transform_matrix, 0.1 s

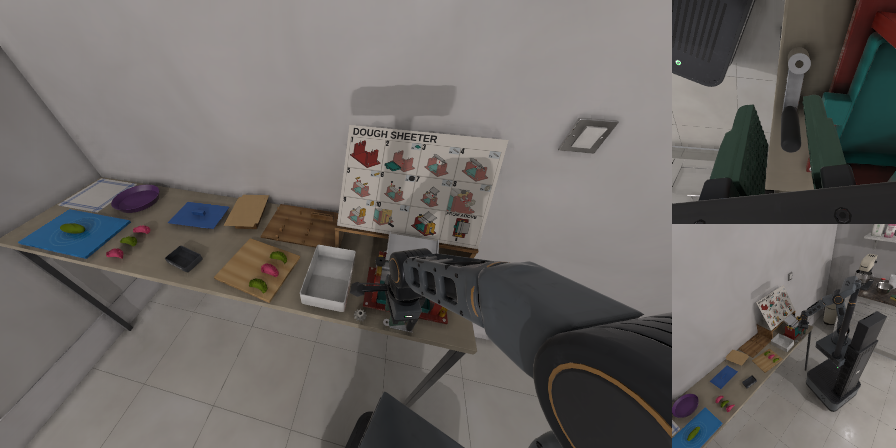R 323 243 94, 0 0 -100, 79 61 0, 28. Base. Head 33 44. Camera 9 212 669, 60 39 -69, 55 -84 0
matrix: -0.610 0.793 -0.001 0.323 0.793 0.610 0.002 0.243 0.002 0.001 -1.000 0.094; gripper: 0.028
base: 0.000 0.000 0.000
head: 0.580 0.766

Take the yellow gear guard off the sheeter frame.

matrix: -0.799 0.601 -0.001 0.321 0.601 0.799 0.002 0.233 0.002 0.000 -1.000 0.121
